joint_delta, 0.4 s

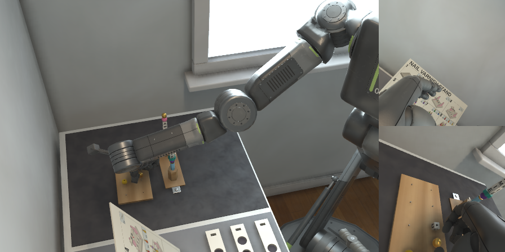R joints 55 11 45 26 -61 -98 124, 457 -494 23, 0 0 -100, -88 -47 0, 13, tips 18 27 106, 18 67 107, 6 44 74, -10 41 66, -21 39 59. L joints 31 29 -10 105 83 -56 51, 511 106 386, -5 -98 -17, -100 5 1, 96, tips 15 12 123, 21 -106 124, 4 -106 125, -13 -107 122, -28 -104 102. Torso joints 354. Base. Camera 944 234 1088, -48 -51 -71, -73 69 0

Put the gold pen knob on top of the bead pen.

R524533500394504539554501t500499500i500500500m500500499r500500500l500500500 B500500500
